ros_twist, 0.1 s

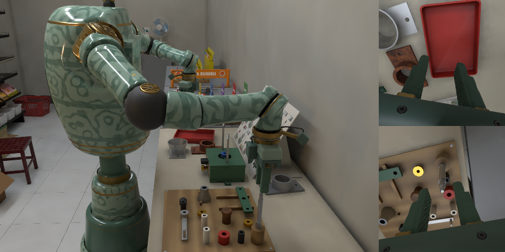R 461 -413 1008, 0 0 -100, 0 -100 0, 32. L 307 330 1000, 1 0 -100, 49 87 0, 36. Base. Camera 242 -1132 1431, 4 94 -34, 100 -4 0

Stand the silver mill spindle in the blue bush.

right_twist: {linear: {x: 0.003, y: -0.001, z: -0.108}, angular: {x: 0.00, y: 0.00, z: 0.00}}
right_gripper: {position: 0.032}
left_twist: {linear: {x: 0.000, y: 0.000, z: 0.000}, angular: {x: 0.00, y: 0.00, z: 0.00}}
left_gripper: {position: 0.036}
cmd_vel: {linear: {x: 0.000, y: 0.000}, angular: {z: 0.00}}
